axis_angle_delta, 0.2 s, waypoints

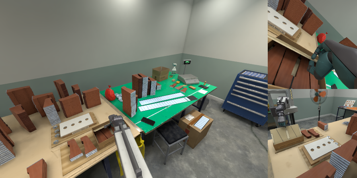R 656 -239 167, 21 -6 -98, 92 -31 22, 0, tips 17 36 106, 20 53 103, 7 32 70, -8 28 65, -17 31 56. Base. Camera 18 106 904, 63 -62 -48, -70 -71 0

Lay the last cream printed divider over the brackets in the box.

position: -1.2 0.1 -2.2; rotation: -0.86 -0.33 -0.40 0.3; thumb: 0.0 -0.2 -0.1; index: 0.0 0.2 0.1; middle: 0.0 0.0 0.1; ring: 0.0 0.0 -0.1; little: 0.1 0.0 0.1
base: 0.0 0.0 0.0
